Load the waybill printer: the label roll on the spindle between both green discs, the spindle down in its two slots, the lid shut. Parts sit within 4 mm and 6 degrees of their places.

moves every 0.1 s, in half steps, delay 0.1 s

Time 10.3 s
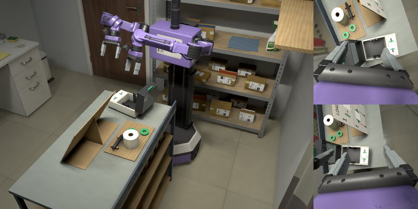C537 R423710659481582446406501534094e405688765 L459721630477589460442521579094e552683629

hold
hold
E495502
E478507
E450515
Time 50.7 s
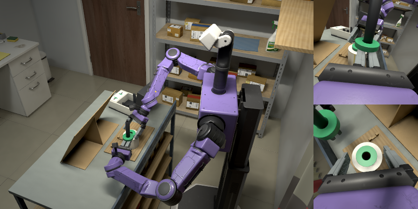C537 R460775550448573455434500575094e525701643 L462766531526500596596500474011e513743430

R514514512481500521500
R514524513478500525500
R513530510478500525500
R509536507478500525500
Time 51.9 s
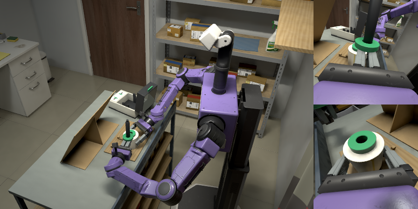C537 R461788551430536439434500575094e545740650 L462766531526501596596500474011e513743430

hold
hold
R500500500
R500500500500500500460
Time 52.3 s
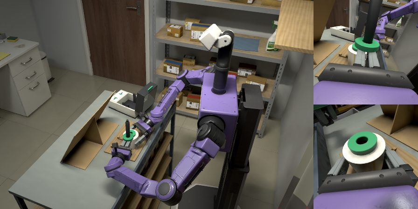C537 R460788550429534439435500576094e545743649 L462766531526500596596500474011e513743430

R500500500500500500460
R500500500500500500490
R500500500500500500490
R500500500500500500490
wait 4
R500496500
R500490500
R501478502
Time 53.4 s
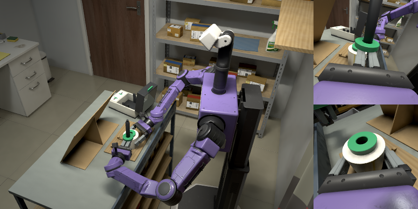C537 R460788550429534439435500576090e545743649 L462766531526500596596500474011e513743430

R500464506
R502448514498502501500
R505434522
R506420530498506501500
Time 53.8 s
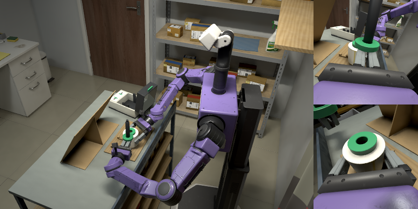C537 R460783551429535439435500576090e545739651 L462766531526500596596500474011e513743430

R507412536498506501500
R507406536496508502500
R505400533496510502500
R505396522496510502500
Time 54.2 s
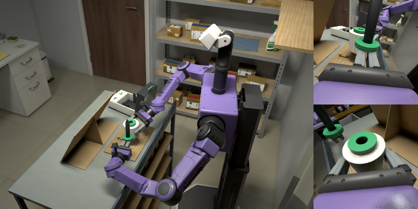C537 R461770556427534441438501578090e547729656 L462766531526500596596500474011e513743430

R503394512496510502500
R501394497496510502500
R500392485496510502500
R500392474498510501500
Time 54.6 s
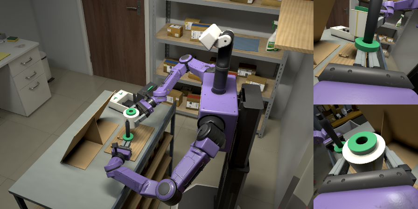C537 R462753559423533445443503582090e548720659 L462766531526500596596500474011e513743430

R502390469498510501500
R502390464497508503500
R500392465496510502500
R502400462496510502500
